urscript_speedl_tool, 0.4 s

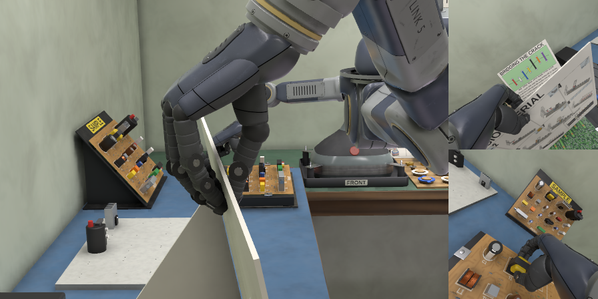R -14 459 1742, -4 100 0, -100 -4 7, 26, tips 15 25 124, 23 66 125, 7 66 125, -10 42 56, -22 42 51. L -5 153 521, 6 99 8, 100 -6 -7, 0, tips 15 -40 123, 20 -52 125, 5 -50 124, -12 -48 121, -28 -50 109. Base. Camera 531, -1 22 97, 100 3 0

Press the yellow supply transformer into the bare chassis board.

speedl(in_tool([0.001, -0.001, 0.007, 0.00, 0.00, 0.00]), a=5) # right
rq_move(171) # right
set_thumb([-0.006, -0.070, 0.020]) # right
set_index([0.004, 0.043, 0.011]) # right
set_middle([0.002, 0.035, 0.012]) # right
set_ring([0.000, 0.000, 0.000]) # right
set_little([0.000, 0.000, 0.000]) # right
speedl(in_tool([0.000, 0.001, 0.000, 0.00, 0.00, 0.00]), a=5) # left
rq_move(255) # left
set_thumb([0.000, 0.000, 0.000]) # left
set_index([0.000, 0.000, 0.000]) # left
set_middle([0.000, 0.000, 0.000]) # left
set_ring([0.000, 0.000, 0.000]) # left
set_little([0.000, 0.000, 0.000]) # left
set_base([0.000, 0.000, 0.000])
